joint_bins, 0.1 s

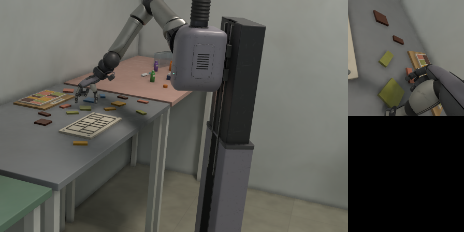R joints 155 60 -21 120 12 17 -74, 412 -339 36, 0 0 -100, 100 0 0, 45, tips 13 0 105, 12 79 106, 5 37 63, -8 34 56. Torso joints 769. Base. Camera 471 1589 605, -21 -93 -30, -98 19 9

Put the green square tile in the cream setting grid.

121 132 133 125 126 130 127 137 128 129 128 128 126 128 128 128 128 128 128 128 128 128 128 128
